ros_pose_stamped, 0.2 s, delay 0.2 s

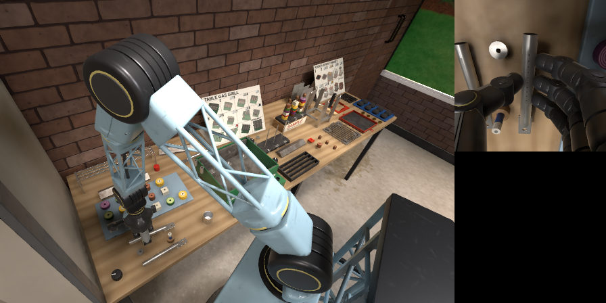R 575 92 48, 0 0 -100, 92 -40 0, 11, tips 0 -21 175, 30 14 177, 0 13 178, -30 13 178. Base. Camera 106 316 947, 37 -63 -68, -82 -57 9
pose: {position: {x: 0.5748, y: 0.0918, z: 0.0475}, orientation: {x: 0.838, y: 0.546, z: 0.000, w: 0.001}}
gripper: {position: 0.0109}
thumb: {thumb_x: 0.0000, thumb_y: -0.0211, thumb_z: 0.1754}
index: {index_x: 0.0303, index_y: 0.0136, index_z: 0.1774}
middle: {middle_x: 0.0000, middle_y: 0.0131, middle_z: 0.1778}
ring: {ring_x: -0.0303, ring_y: 0.0127, ring_z: 0.1779}
base: {forward: 0.0000, left: 0.0000, turn_left: 0.000}

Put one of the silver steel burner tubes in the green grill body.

pose: {position: {x: 0.5704, y: 0.0671, z: 0.1133}, orientation: {x: 0.817, y: 0.577, z: -0.001, w: 0.001}}
gripper: {position: 0.0003}
thumb: {thumb_x: 0.0000, thumb_y: 0.0010, thumb_z: 0.1658}
index: {index_x: 0.0303, index_y: 0.0034, index_z: 0.1731}
middle: {middle_x: 0.0000, middle_y: 0.0009, middle_z: 0.1731}
ring: {ring_x: -0.0303, ring_y: 0.0007, ring_z: 0.1731}
